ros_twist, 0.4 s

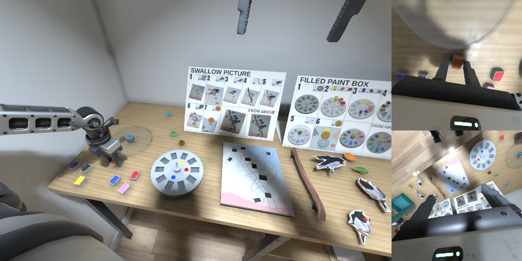R 402 29 475, 0 0 -100, 0 100 0, 110. L 309 481 21, 0 0 -100, 1 -100 0, 34. Base. Head 25 42. Camera 116 35 510, 67 32 -67, 42 -91 0

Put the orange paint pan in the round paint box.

right_twist: {linear: {x: 0.000, y: 0.000, z: 0.000}, angular: {x: 0.00, y: 0.00, z: 0.00}}
right_gripper: {position: 0.110}
left_twist: {linear: {x: 0.000, y: 0.000, z: 0.005}, angular: {x: 0.00, y: 0.00, z: 0.00}}
left_gripper: {position: 0.000}
cmd_vel: {linear: {x: 0.000, y: 0.000}, angular: {z: 0.000}}
head: {pan: 0.00, tilt: 0.00}
